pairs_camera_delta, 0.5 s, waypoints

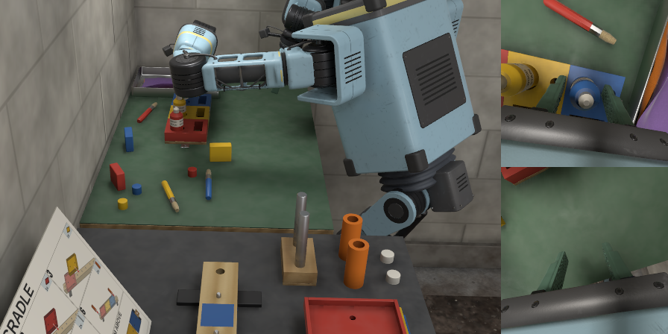R 77 -241 1917, -29 81 51, 15 -49 86, 54. L -216 -224 2034, -34 82 47, 0 -50 87, 56. Base. Camera 898, 3 -86 -50

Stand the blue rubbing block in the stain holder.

R: position x=+0 y=+0 z=+0 | L: position x=+1 y=-17 z=-10 rotation rx=+0.5 ry=+0.0 rz=+0.1 grip=-1 | base forward=+0 left=+0 turn_left=+0.0
